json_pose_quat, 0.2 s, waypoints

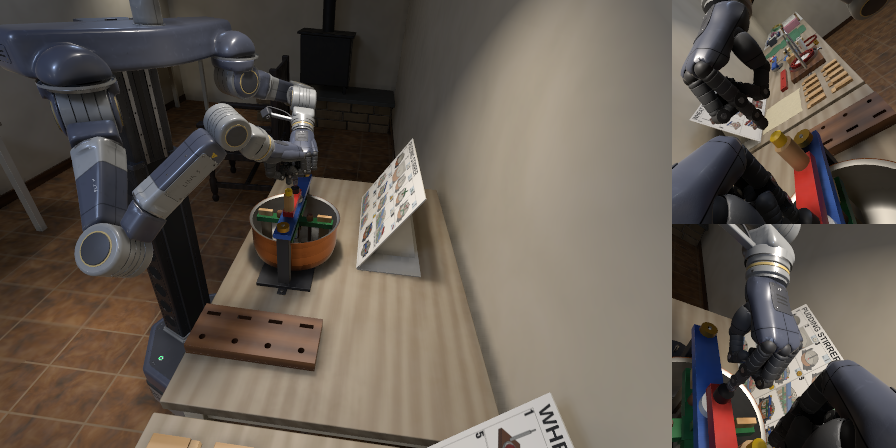R 395 34 293, 5 24 -97, 18 95 24, 0, tips 21 44 80, 17 47 124, 6 44 74, -10 40 66, -22 39 60. L 357 119 243, 13 -20 -97, -55 80 -24, 0, tips 21 -44 80, 17 -48 124, 7 -43 74, -10 -40 66, -22 -39 60. Base. Camera 847 -566 696, -38 73 -57, 86 50 7
{"right": {"position": [0.395, 0.034, 0.293], "rotation": [0.014, 0.093, 0.988, 0.122], "gripper": 0.000, "thumb": [0.021, 0.044, 0.080], "index": [0.017, 0.047, 0.124], "middle": [0.006, 0.044, 0.074], "ring": [-0.010, 0.040, 0.066], "little": [-0.022, 0.039, 0.060]}, "left": {"position": [0.357, 0.119, 0.243], "rotation": [0.034, -0.292, 0.949, -0.118], "gripper": 0.000, "thumb": [0.021, -0.044, 0.080], "index": [0.017, -0.048, 0.124], "middle": [0.007, -0.043, 0.074], "ring": [-0.010, -0.040, 0.066], "little": [-0.022, -0.039, 0.060]}, "base": [0.000, 0.000, 0.000]}

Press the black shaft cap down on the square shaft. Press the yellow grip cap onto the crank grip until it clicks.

{"right": {"position": [0.395, 0.034, 0.291]}, "left": {"position": [0.356, 0.119, 0.233], "index": [0.017, -0.049, 0.125], "little": [-0.023, -0.038, 0.060]}}
